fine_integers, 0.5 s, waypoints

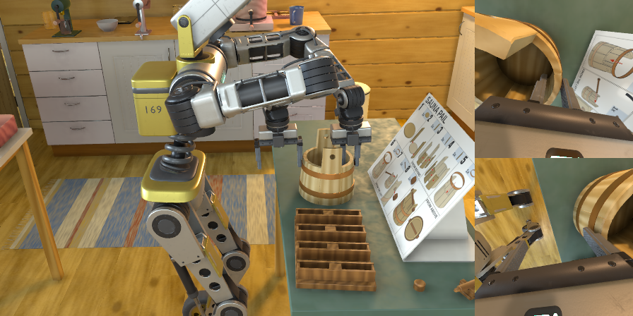R 266 28 900, 5 0 -100, 100 2 5, 110. L 478 31 901, 6 0 -100, 100 2 6, 27. Base. Camera 230 -1203 1581, -7 88 -47, 100 5 -4
26587,2788,89971,21793,22165,571,10983,47767,3079,90149,21725,22070,680,2740,0,0,0

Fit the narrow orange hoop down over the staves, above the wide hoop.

25705,2785,88418,21322,21689,1437,10993,47973,3141,89222,22002,22353,-33,2740,3,-6,4
